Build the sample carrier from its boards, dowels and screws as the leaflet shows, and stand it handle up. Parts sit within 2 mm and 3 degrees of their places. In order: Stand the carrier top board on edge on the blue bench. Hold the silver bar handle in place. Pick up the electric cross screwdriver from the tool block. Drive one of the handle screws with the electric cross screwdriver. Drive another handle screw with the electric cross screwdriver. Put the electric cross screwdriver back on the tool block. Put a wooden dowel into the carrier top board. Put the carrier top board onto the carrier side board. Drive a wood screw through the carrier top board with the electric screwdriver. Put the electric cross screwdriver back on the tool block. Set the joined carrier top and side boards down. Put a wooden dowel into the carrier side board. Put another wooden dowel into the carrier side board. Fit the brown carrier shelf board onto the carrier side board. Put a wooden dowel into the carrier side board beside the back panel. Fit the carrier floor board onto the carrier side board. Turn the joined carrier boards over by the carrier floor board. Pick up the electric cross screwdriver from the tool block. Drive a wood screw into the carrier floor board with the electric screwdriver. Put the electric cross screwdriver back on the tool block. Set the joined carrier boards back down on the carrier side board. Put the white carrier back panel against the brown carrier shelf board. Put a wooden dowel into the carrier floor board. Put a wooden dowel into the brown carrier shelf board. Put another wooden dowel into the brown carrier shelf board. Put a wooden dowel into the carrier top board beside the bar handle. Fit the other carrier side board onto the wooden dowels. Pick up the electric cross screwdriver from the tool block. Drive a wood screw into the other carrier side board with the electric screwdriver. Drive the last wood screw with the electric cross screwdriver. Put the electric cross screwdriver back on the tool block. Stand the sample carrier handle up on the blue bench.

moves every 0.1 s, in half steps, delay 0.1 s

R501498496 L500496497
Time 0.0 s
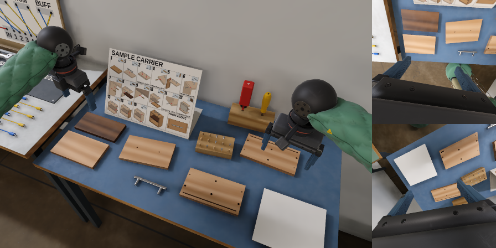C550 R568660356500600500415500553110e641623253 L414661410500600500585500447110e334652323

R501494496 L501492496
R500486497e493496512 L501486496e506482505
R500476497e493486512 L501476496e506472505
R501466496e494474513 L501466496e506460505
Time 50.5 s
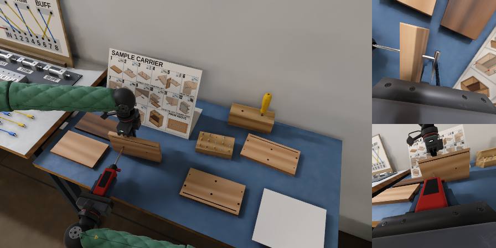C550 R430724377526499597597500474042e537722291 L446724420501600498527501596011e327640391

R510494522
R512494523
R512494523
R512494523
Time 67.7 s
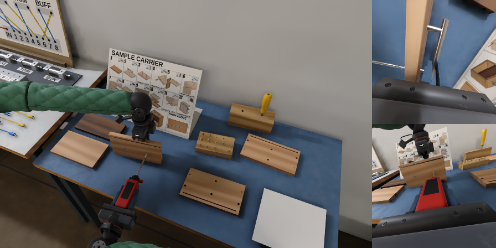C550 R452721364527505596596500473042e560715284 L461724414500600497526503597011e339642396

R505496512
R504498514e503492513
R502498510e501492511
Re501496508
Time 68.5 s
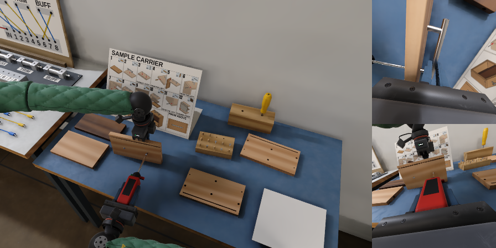C550 R453721367527505596596500473042e560714286 L461724414500600497526503597011e339642396

R503496503
R505496507
R504496508
hold
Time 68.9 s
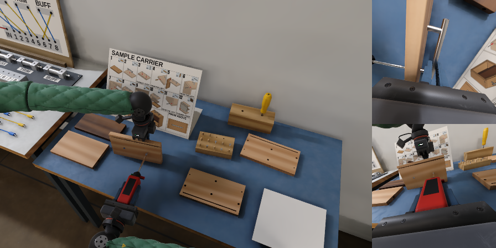C550 R453721368526505596596500474042e560714286 L461724415500600497525503597011e339642396

hold
R503496505
R503496505502500501500
hold
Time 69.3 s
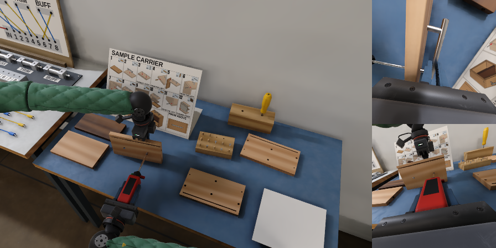C550 R453721368527506596596500473042e560714286 L461724415500600497525503597011e339642396

R503496505500500500500
R505496507
hold
hold
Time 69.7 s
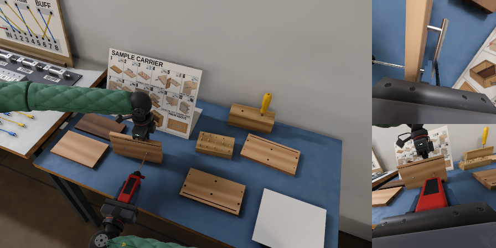C550 R453721368527506596596500473042e560714286 L461724415500600497525502597011e339642396

hold
R504496508
hold
hold
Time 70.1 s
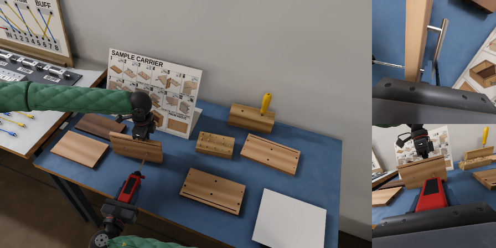C550 R453721368527506596596500473042e560714286 L461724415500600498525502597011e339642396

R503496505
hold
hold
R505496507
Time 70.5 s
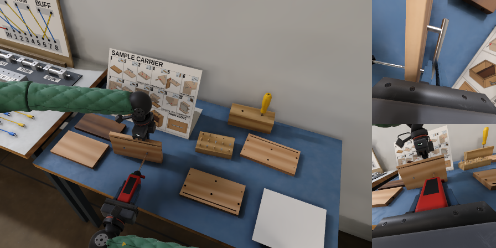C550 R453721368527506596596500473042e560714286 L461724415500600498525502597011e339642396

hold
hold
hold
R504496508
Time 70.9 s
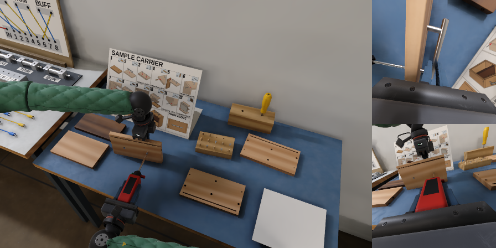C550 R453721369527506596596500473042e560714286 L461724415500600498525502597011e339642396

hold
hold
hold
hold
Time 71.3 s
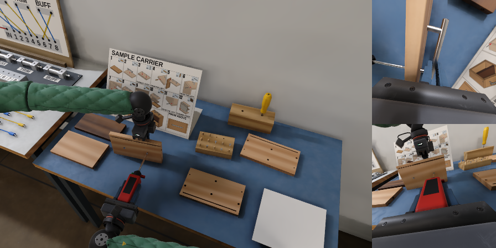C550 R453721369527506596596500473042e560714286 L461724415500600498525502597011e339642396

hold
R503496505
hold
hold
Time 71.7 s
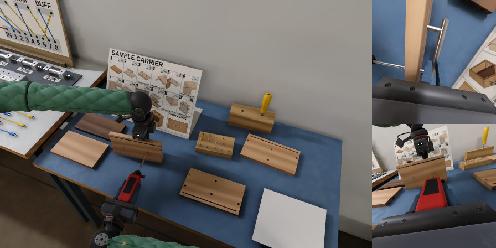C550 R453721369527506596596500473042e560714286 L461724415500600498525502597011e339642396

hold
R504496508
R507498514
R509498518
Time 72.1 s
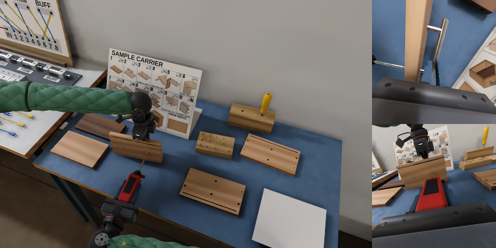C550 R453721369527506596596500473042e560714286 L461724415500600498525502597011e339642396

R507496519
R507496519
R509496520
R509498520
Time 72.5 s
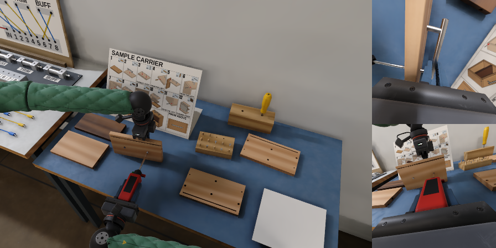C550 R453721370527506596596500473042e560714286 L461724416501600499524501597011e339642395

R508496522
R508496522
R509496523
hold
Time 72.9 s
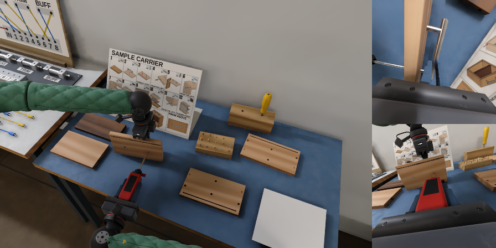C550 R454721371527506596596500473042e560714286 L461724417501600500523500597011e339642396

R509496523
hold
R509496523
R509496523
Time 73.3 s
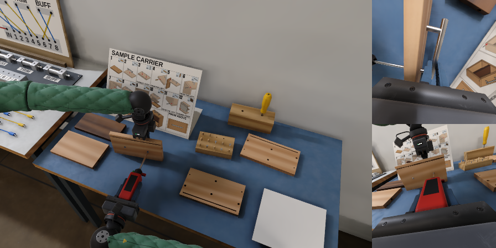C550 R454721371527506596596500473042e560714286 L461724417501600500523500597011e339642396

hold
R509496523
R511496525
hold
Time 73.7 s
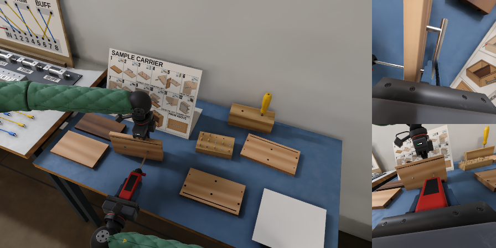C550 R454722371527506596596500473042e560714286 L461724417501600500523500597011e339642396

hold
R509496523
hold
R511496525
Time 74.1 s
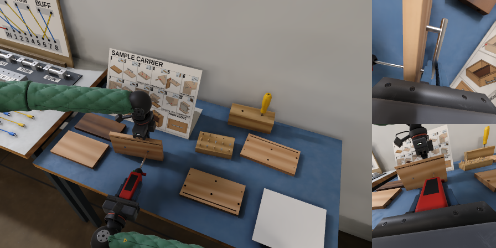C550 R454722371527506596596500473042e560714286 L461724417501600500523500597011e339642396

hold
hold
hold
R508496525
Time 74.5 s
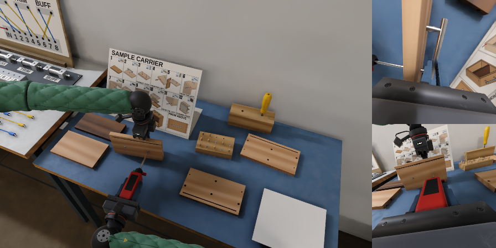C550 R454722372527506596596499473042e560714287 L461724417501600500523500597011e339642396

hold
hold
hold
hold
R511494525
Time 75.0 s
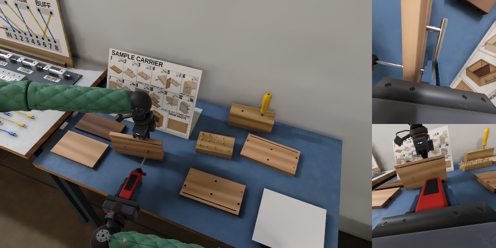C550 R454722372528505596596498472042e560714287 L461724417501600500523500597011e339642396

hold
hold
hold
R507496516
R504494508
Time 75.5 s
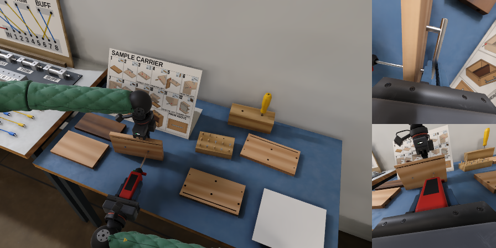C550 R454722372527506596596498473042e560714287 L461724417501600500523500597011e339642396

R501494496
R499492486
R495492472
R493494465
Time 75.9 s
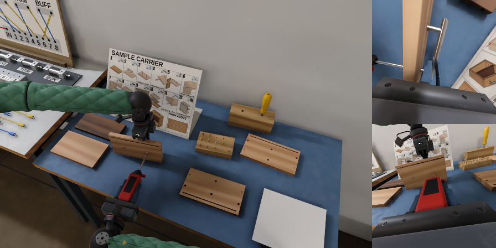C550 R453721368527507596596500473042e560715285 L461724414500600497525503597011e339642396

R493494471
hold
hold
hold
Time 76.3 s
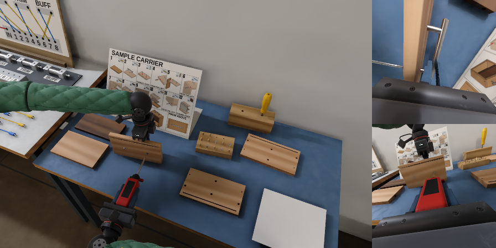C550 R452721365527506596596500473042e560716283 L461724414500600497525503597011e339642396

hold
R523486467e526490488 L500498497500500500510
R548476439e553482468 L500498497500500500507
R579468436e581468453
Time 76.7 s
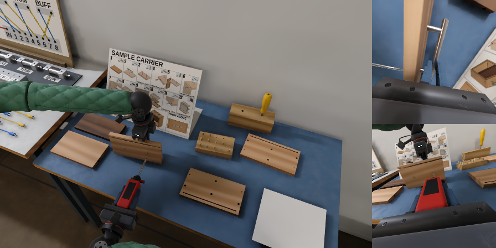C550 R457719359526506596596500474042e565714280 L461724414500600496525504597021e339642396

R599464453e595454449
R609464466e599444447
R612464469502502501500e600438443 L497498500
R609464476e596434442 L486502501
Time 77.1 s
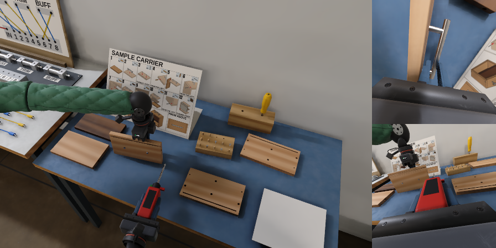C550 R478712351526506596596501473042e585704269 L460724414500600496525503597018e339642395

R612460484500504503500e592426439 L473506504
R610460496498506506500e583424444 L466508506
R611458507496508507500e576422449 L468506507
R607458522496508507500e567426460 L479502503
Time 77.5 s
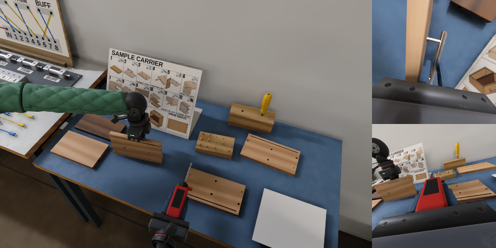C550 R498706350529508595596503471042e599693259 L455726416500600496525503597018e335642394

R607458534494510510500e558426468
R601458545493514515500e545436480 L500498497
R598460551492518519500e535442490 L501498498500500500482
R592462558488522524500e525454505 L498498499
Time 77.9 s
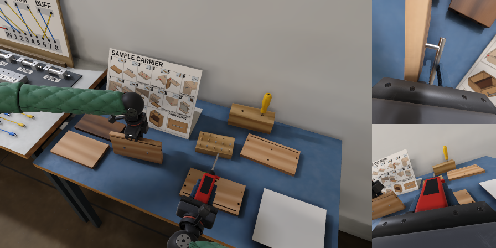C550 R522697359537517591591511461042e612675251 L453727416500600496525504597018e333642393

R587462567486526530500e516460521
R580464572482530534500e508470538
R572466576481532539500e497478550
R565468578479536540500
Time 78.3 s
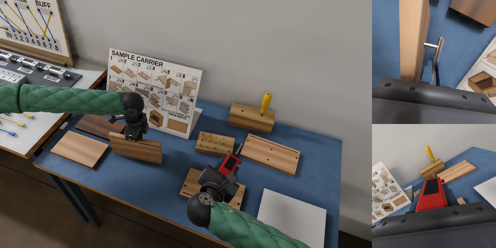C550 R538692372546535581580524444042e615669254 L453727416500600496525504597011e333642393

R561468582478538542500
R553470586478536542500
R546470588478536542500
R541470591478536542500
